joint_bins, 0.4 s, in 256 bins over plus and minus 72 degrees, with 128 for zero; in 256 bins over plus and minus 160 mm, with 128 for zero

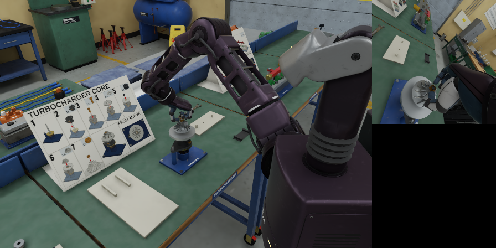R joints -35 144 -22 90 -47 73 -34, 326 -500 178, 0 0 -100, -92 -39 0, 10, tips 14 24 91, 14 56 91, 6 37 62, -8 34 55, -18 33 49. Torso joints 687. Base. Camera 252 360 716, 6 -84 -54, -100 -5 -3

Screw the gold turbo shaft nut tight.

163 111 126 167 54 114 107 32 128 128 128 128 128 128 128 128 128 128 128 128 128 128 128 128 128 128 128
